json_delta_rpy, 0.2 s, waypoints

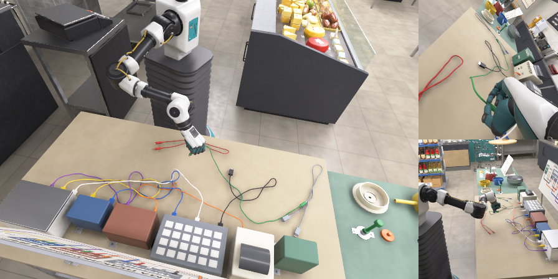R 442 -513 92, -6 -15 -99, 100 4 -7, 0, tips 18 37 106, 19 54 108, 7 44 67, -10 42 60, -21 40 55. Base. Camera 787 -1044 910, -30 58 -75, 85 53 7

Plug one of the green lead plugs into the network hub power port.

{"arm": {"position": {"x": 0.4, "y": -1.5, "z": -1.0}, "rotation": {"roll": 0.1, "pitch": -0.1, "yaw": 0.0}, "thumb": {"thumb_x": 0.3, "thumb_y": 2.0, "thumb_z": -0.7}, "index": {"index_x": 0.2, "index_y": -2.7, "index_z": -1.3}, "middle": {"middle_x": 0.0, "middle_y": 0.1, "middle_z": 0.2}, "ring": {"ring_x": -0.1, "ring_y": 0.2, "ring_z": 0.0}, "little": {"little_x": 0.6, "little_y": -0.3, "little_z": -0.3}}, "base": {"forward": -5.6, "left": -13.9, "turn_left": -0.6}}
